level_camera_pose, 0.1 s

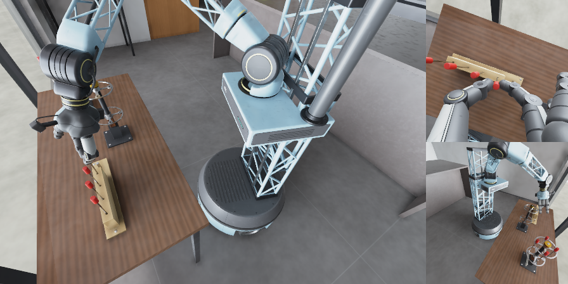R -381 502 369, -20 95 -22, -73 0 68, 9, tips 0 -19 175, 30 121 160, 0 13 178, -30 121 160. Base. Camera 1422, 4 75 66, 100 -5 0
R405625342480595478427500568009t500500500i500500500m500500500r500500500 B500500500

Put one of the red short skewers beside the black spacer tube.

R405625342480595478427501568000t500509496i500492506m500487494r500492506
